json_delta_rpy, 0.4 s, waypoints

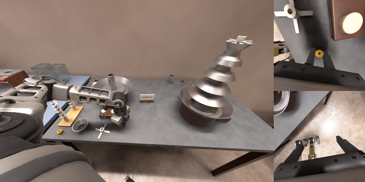R 388 -309 307, 0 0 -100, 0 -100 0, 110. L 338 283 14, 0 0 -100, 100 8 0, 25. Base. Head 31 38. Camera 114 45 519, 67 41 -61, 52 -85 0

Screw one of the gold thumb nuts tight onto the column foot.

{"left": {"position": {"x": 0.8, "y": 0.5, "z": 11.0}, "rotation": {"roll": 0.3, "pitch": 0.2, "yaw": -0.1}, "grip": 0.00}, "base": {"forward": 0.0, "left": -0.1, "turn_left": 0.0}}
